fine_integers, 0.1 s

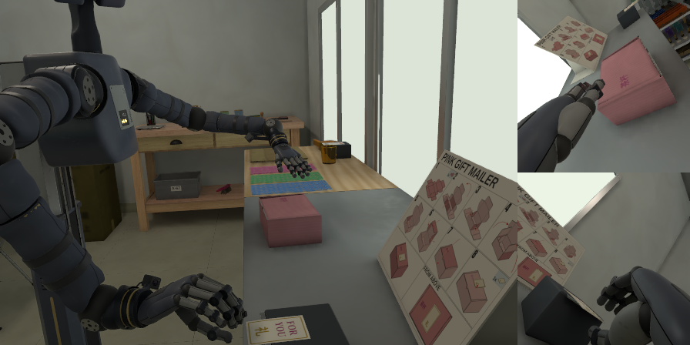R 403 -553 84, 80 -31 -50, 50 -11 86, 29, tips 15 25 124, 21 69 125, 4 69 125, -12 68 122, -27 71 110. L 572 225 97, 6 -20 -98, -31 93 -21, 30, tips 56 -104 75, 27 -143 96, 4 -154 102, -18 -145 98, -40 -123 85. Base. Camera 444 -1100 442, 3 97 -22, 100 -4 -6
40291,-55294,8363,17434,12962,6633,2882,1491,2492,12415,2069,6878,12503,376,6871,12518,-1213,6837,12178,-2745,7082,10960,57245,22522,9736,-4946,30559,-3194,2996,5579,-10352,7450,2678,-14329,9646,434,-15367,10189,-1802,-14474,9755,-3987,-12296,8536,0,0,0

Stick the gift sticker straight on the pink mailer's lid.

42024,-55715,7791,17416,12952,6609,2403,1492,2839,12413,2068,6702,12502,376,6678,12519,-1214,6597,12179,-2743,6840,10960,57259,22511,9749,-4942,30559,-3195,3024,5585,-10348,7452,2691,-14334,9620,422,-15382,10160,-1809,-14485,9741,-3985,-12294,8540,-5,0,-1
